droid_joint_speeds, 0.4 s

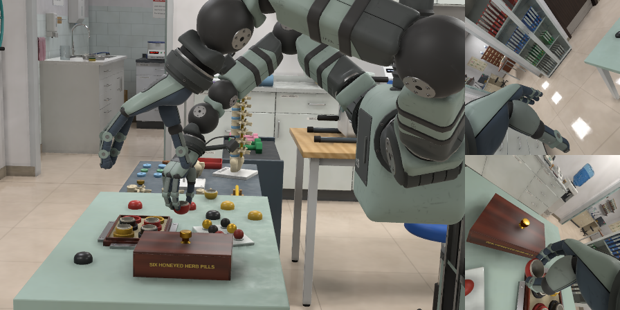R joints 138 37 18 111 5 -18 -75, 487 -183 100, -2 0 -100, 53 85 -1, 32, tips 13 15 104, 20 59 105, 5 59 105, -8 34 51. L joints 167 61 41 102 74 -15 -54, 468 377 309, 0 0 -100, -100 0 0, 81, tips 13 10 103, 18 -89 104, 3 -89 105, -11 -90 102. Torso joints 675. Base. Camera 329 1215 482, 3 -98 -19, -100 -4 3

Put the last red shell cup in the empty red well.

[-0.24, 0.03, -0.03, -0.71, 0.03, -0.15, 0.30, 0.79, 0.000, 0.000, 0.000, 0.000, 0.000, 0.000, 0.000, 0.000, 0.000, 0.000, 0.000, -0.006, 0.00, 0.00, 0.00, 0.00, 0.00, 0.00, 0.00, 0.00, 0.000, 0.000, 0.000, 0.000, 0.000, 0.000, 0.000, 0.000, 0.000, 0.000, 0.000, 0.000, 0.000, 0.000, 0.000, 0.000]
